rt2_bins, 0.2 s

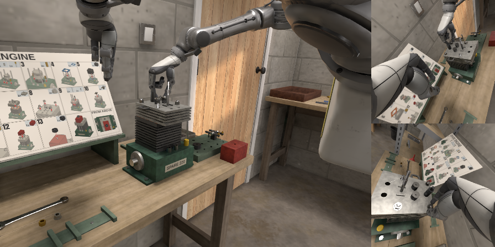R 696 -71 256, 0 0 -100, 49 87 0, 6, tips 16 35 135, 16 68 136, 7 46 79, -11 43 70. L 595 195 352, 0 0 -100, -81 58 0, 11, tips 15 -31 134, 16 -70 136, 7 -47 80, -11 -44 71. Base. Camera 42 512 422, 64 -71 -29, -73 -68 6

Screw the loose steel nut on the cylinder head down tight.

0 128 128 128 128 128 131 252 129 131 128 128 128 128 128 128 128 128 128 128 128 128 128 128 128 128 228 128 128 128 128 128 128 128 128 128 128 128 128 128 128 128
